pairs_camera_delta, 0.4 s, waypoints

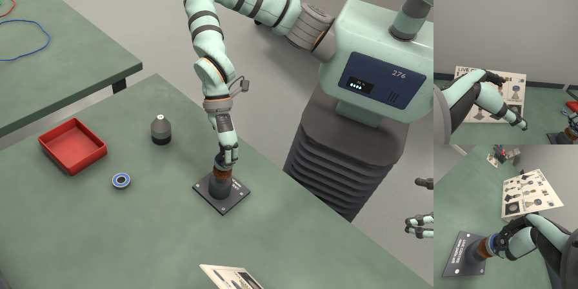R 19 27 845, -9 65 76, 28 75 -60, 24, tips 14 21 104, 21 57 105, 5 57 105. L 315 90 564, -79 2 62, 50 -57 65, 81, tips 13 10 103, 18 -89 104, 3 -89 105. Base. Camera 806, 8 -65 -75

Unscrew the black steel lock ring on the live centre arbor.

R: position x=+0 y=+0 z=-1 rotation rx=+3.6 ry=-28.1 rz=-32.9 grip=-15 thumb thumb_x=+0 thumb_y=+19 thumb_z=-6 index index_x=-2 index_y=-11 index_z=-3 middle middle_x=+0 middle_y=-9 middle_z=-3 | L: position x=+0 y=+0 z=+0 | base forward=+0 left=+0 turn_left=+0.0
